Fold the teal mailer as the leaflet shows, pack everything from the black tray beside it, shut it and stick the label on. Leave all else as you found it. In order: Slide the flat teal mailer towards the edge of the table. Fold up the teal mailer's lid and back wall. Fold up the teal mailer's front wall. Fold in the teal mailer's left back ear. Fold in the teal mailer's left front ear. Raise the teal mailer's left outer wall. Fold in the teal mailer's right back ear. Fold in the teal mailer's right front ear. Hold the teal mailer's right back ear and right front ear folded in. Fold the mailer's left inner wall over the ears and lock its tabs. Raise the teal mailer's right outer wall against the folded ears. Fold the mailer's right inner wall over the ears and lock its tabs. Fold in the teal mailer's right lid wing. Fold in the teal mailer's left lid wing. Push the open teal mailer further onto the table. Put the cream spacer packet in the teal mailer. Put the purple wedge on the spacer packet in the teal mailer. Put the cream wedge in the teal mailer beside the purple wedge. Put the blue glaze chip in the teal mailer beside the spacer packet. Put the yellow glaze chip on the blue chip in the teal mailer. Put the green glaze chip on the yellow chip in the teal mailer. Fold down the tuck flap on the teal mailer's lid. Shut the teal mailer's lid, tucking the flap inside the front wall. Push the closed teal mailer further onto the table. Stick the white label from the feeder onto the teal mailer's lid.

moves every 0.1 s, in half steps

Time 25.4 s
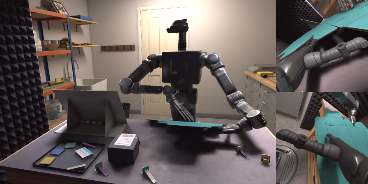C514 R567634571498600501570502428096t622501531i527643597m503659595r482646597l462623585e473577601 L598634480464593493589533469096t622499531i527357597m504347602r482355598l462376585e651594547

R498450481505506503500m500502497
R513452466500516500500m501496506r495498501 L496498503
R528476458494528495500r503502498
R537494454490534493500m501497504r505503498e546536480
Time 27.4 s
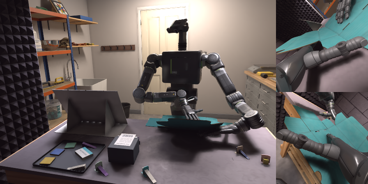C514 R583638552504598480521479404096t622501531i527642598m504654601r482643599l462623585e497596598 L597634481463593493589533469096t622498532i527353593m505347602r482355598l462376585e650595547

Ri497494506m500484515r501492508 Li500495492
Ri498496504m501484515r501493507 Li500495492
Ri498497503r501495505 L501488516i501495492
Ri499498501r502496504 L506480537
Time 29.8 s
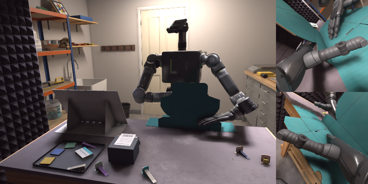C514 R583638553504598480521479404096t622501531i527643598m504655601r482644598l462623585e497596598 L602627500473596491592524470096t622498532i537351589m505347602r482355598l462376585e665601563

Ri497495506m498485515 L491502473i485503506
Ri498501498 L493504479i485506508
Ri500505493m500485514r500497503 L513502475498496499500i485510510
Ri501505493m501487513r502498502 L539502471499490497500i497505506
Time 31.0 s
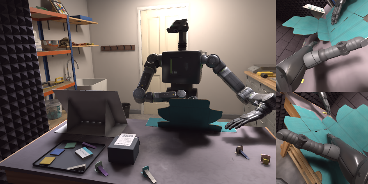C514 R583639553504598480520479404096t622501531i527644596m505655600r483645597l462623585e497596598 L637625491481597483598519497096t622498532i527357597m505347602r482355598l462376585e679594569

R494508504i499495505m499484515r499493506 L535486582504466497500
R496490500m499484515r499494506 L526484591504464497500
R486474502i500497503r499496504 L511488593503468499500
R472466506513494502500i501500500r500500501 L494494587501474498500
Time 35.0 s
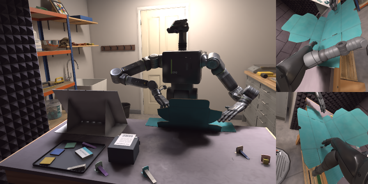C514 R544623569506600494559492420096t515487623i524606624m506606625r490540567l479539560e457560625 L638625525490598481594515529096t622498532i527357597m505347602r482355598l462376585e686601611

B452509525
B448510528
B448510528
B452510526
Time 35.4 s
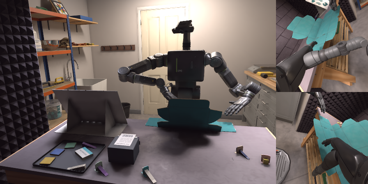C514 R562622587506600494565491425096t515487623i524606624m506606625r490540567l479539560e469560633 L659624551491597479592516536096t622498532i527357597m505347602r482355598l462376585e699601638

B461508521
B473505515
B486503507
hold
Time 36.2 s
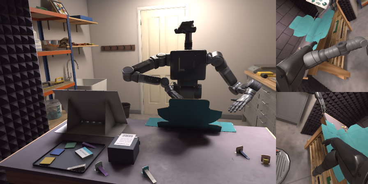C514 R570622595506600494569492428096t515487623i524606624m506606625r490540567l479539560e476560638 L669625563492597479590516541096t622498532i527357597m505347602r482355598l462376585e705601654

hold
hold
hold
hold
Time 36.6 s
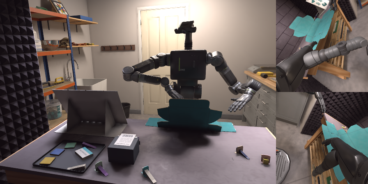C514 R570622596506600494569491428096t515487623i524606624m506606625r490540567l479539560e476560639 L669624564492597479590516541096t622498532i527357597m505347602r482355598l462376585e705601654

Le521482502
Le549456505
Le568436503
Le570428499
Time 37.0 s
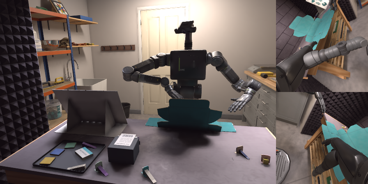C514 R570622596506600494569491428096t515487623i524606624m506606625r490540567l479539560e476560639 L669624564492597479590516541096t622498532i527357597m505347602r482355598l462376585e713594654

Le566424493
Le562420489
Le556418483
Le548420480
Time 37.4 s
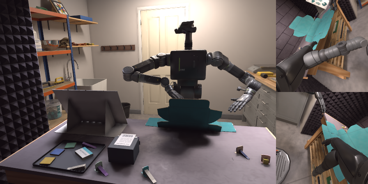C514 R570622596506600494569492428096t515487623i524606624m506606625r490540567l479539560e476560638 L669624564492597479590516541096t622498532i527357597m505347602r482355598l462376585e725579652

Le532442485
hold
hold
hold
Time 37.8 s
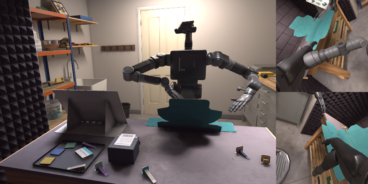C514 R570622596506600494569492428096t515487623i524606624m506606625r490540567l479539560e476560638 L669624564492597479590516541096t622498532i527357597m505347602r482355598l462376585e729572650

Re502510505
Re500528518
Re503544529
Re505550534
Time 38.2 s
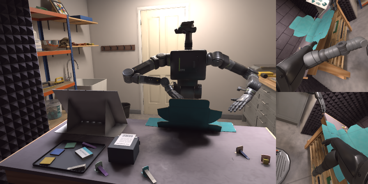C514 R570622596506600494569492428096t515487623i524606624m506606625r490540567l479539560e476565641 L669624564492597479590516541096t622498532i527357597m505347602r482355598l462376585e729572650

Re507550535
Re512552535
Re514552534
Re517552533
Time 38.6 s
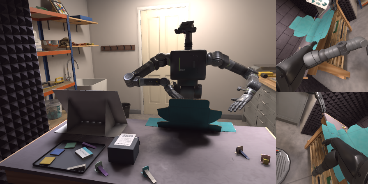C514 R570622596506600494569492428096t515487623i524606624m506606625r490540567l479539560e478575648 L669624564492597479590516541096t622498532i527357597m505347602r482355598l462376585e729572650

Re520552535
Re525554535
Re524548532
hold
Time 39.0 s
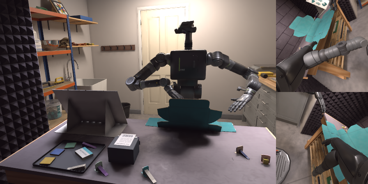C514 R570622596506600494569492428096t515487623i524606624m506606625r490540567l479539560e482585655 L669624564492597479590516541096t622498532i527357597m505347602r482355598l462376585e729572650

hold
hold
R498496468499498502500t500504501i500492501m500495500 L456502485506508505500
R500492437498494504500t500509501i500487501m500490500 L413504472512514508500
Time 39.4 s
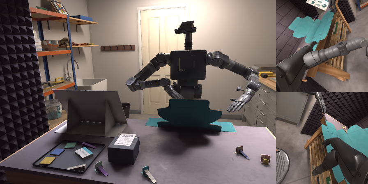C514 R570622595506600494569492428096t515488623i524604625m506605625r490540567l479539560e483586654 L667625564490598480590517539096t622498532i527357597m505347602r482355598l462376585e729572648

R500492420498492504500t500511501i500485501m500487500 L394504462515518510500
R499494421498492504500t500513500i500487500m500487500 L400506463514516512500
R500492424498492504500t500513500i500495500m500488500 L409510490512512513500
R500490424496492503500t500511500i500495500m500495500 L419516524506504514500
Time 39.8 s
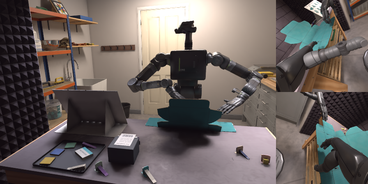C514 R571620577503600493574493433067t515506624i524587625m506587625r490540567l479539560e487585643 L645627559481598492593520531096t622498532i527357597m505347602r482355598l462376585e725576629

R500488424496492503500i500496500m500495500 L435526562500496513500
R500490424496492503500t500504500i500497500m500498500 L451532589495488513500
R501490422496492504500t501517499i499492500m500491499r500500498l500500498 L459534605495484513500e501518597
R502490420496492504500t500501500i500499500m500498500r500500499l500500499 L459534607495482513500e489524611
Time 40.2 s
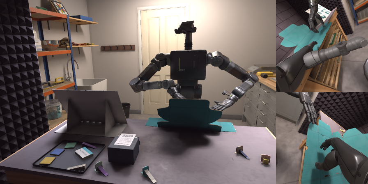C514 R571619562501600491577494437049t516517624i523581625m506581625r490540566l479539559e492583632 L636633576473596489588529538096t622498532i527357597m505347602r482355598l462376585e724581640

R500490420498492504500 L451538594495482511500e467544611
R499490421498492504500l500500501 L439544577496484507500e441562604
R499492421498492504500 L425550552498484504500e410582594
R499492421496492503500 L415552531499484502500e388586580
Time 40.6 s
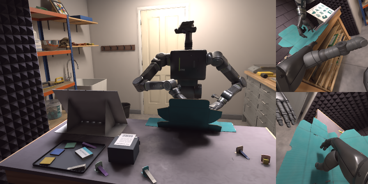C514 R571617548499600490581495441056t515511624i524583625m506583625r490540566l479539559e499579621 L625641588470594484582534546096t622498532i527357597m505347602r482355598l462376585e713593660

R500494420496492504500 L415542509500484500500e384580556
R499496421496492504500 L423526488500486500500e393568531
R500510437 L435510469500488500500
R501528458499496502500 L444500460500488500500
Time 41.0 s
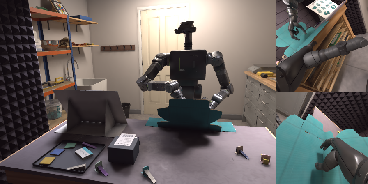C514 R571618532497599489584496445057t515511624i524583625m506583625r490540566l479539559e507576612 L609648586472594480576534555096t622498532i527357597m505347602r482355598l462376585e692607668

R500544478 L463496470
R499550493 L482496487
R500546500
R501538503
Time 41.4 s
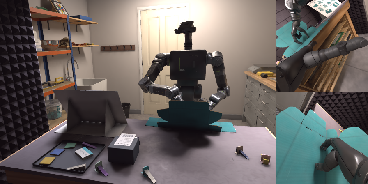C514 R572626530497599488584496446058t515510624i524583625m506583625r490540566l479539559e511578612 L605647583473594480575534557096t622498532i527357597m505347602r482356598l462376585e684611666

R498530504 Lr500499499
Lr500498498
L498478495r500498497
Rt503502501 L497454492r499498497
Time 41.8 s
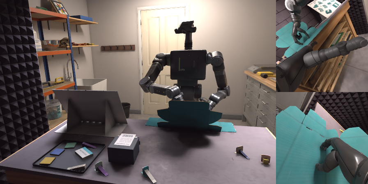C514 R572626530496599488584497446059t513509624i524582625m506583625r490540566l479539559e511578611 L606645583473594480575534557096t622498532i527357597m505347602r483356598l462376585e684611666

Rt503503501 L495436484
Rt504503501 L492432476r499496495
L491434464502500496500r499495494
Rt504504501i500501500 L489440454505500491500r499493492l499500499e464524439
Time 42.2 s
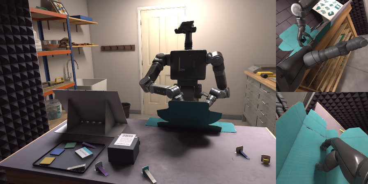C514 R572626530495599488584498446058t513510624i523583625m506583625r490540566l479539559e512578611 L605633579475595482576531557096t622498532i527357597m505347602r483358601l462377586e682613661

L488448445509500487500r499492491l497499497
Rt505503501 L484456438511500483500r499490487l496499497
Rt507502501 L484472434514500480500r497490486l500499499
Ri500499500 L484488434515498479500r495495492l502500501
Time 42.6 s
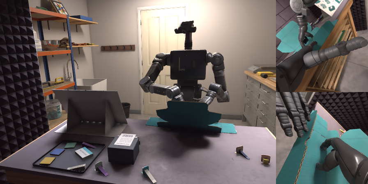C514 R572626530495599488584498446056t512512624i524584625m506583625r490540566l479539559e512578611 L603627570484598488579520559096t622498532i527357597m505347602r485353595l459376583e673617643

Rt508501501 L487506442513498484500r492495493
L489518454r490496492
Rt509501501 L494522472m499500499r490496492
Rt509500501 L497514487m496499499r496501499
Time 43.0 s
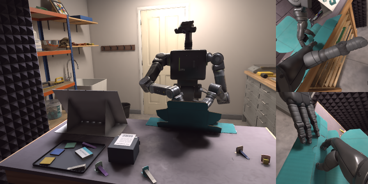C514 R572626530495599488584498446056t513512624i524583625m506583625r490540566l479539559e512578611 L601628562490599492579513559096t622498532i527357597m508347602r475348586l461377585e669617632

L505498521501498498500m492499499r504508511
Rt510500501 L515484555500498500500m489501502r511512516e515504546
Rt510500501 L524490581500504500500m490502502r516510512e533500573
Rt510500501 L532508588502508501500m501501501r515509510e549492581
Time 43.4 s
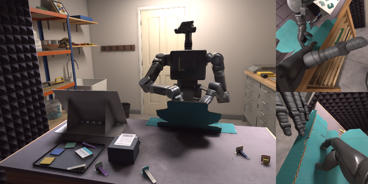C514 R572626529495599488584498446056t514512624i524583625m506583625r490540566l479539559e511578611 L603625570489599491580515559096t622498532i527357597m498347602r485358600l461377585e672617640

L544518572503512499500m507500499r505503503e564482568
Rt510499501 L555516546503514499500m506499499r497497498
L572504512504516497500r492494495
Rt511498500 L588494486504516497500r493495495
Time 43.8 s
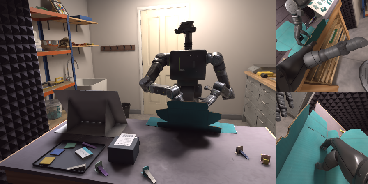C514 R572626529495599488584498446056t514512625i524583625m506583625r490540566l479539559e512578611 L614628581488599493585514552096t622498532i527357597m505347602r486357600l461377585e686613650

L596486470502514496500e584460475
L595484467502514496500m499500500r498499498e573458479
L595484467503514495500r499495494e566456480
Rt512499501 L595482467503514495500e564454481
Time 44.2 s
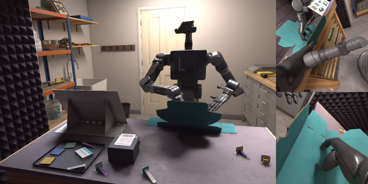C514 R572626529495599488584498447057t514511624i524583625m506583625r490540566l479539559e512578611 L636625575490599495590511542096t622498532i527357597m504347602r482355598l461377585e702605646

R495516509 L594482469504514497500r500496495e558456482
R495502511 L591484470504514497500r500500499e550460485
R484494528508506493500 L565488477502510496500r500501501
R469494545516512490500 L530492490r500502502
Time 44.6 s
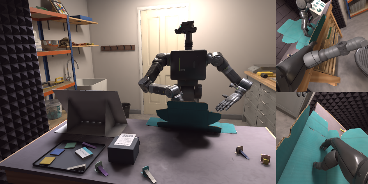C514 R570625532496600492583499445058t524510625i524583625m506583625r490540566l479539559e510578612 L652622569491600497593509534096t622498532i527357597m504347602r482354596l461377585e711597643

R465498547516512490500
R473506536513510493500t493500499
R486516520t490501499
R495524509t492501499
